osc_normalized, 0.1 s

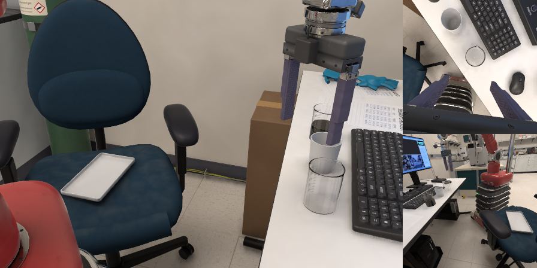R 595 -56 951, 0 0 -100, 6 -100 0, 104. Camera 147 -493 1247, 41 78 -47, 89 -46 1

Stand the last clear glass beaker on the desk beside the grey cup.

done
